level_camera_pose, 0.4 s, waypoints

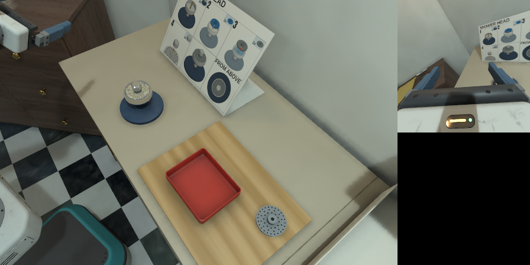R -328 310 509, 27 31 91, 84 39 -38, 110. Camera 709, 1 83 55, 100 -1 0
R418578377527531591584539462110

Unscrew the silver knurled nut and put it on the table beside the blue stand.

R420581378525539589584537460070
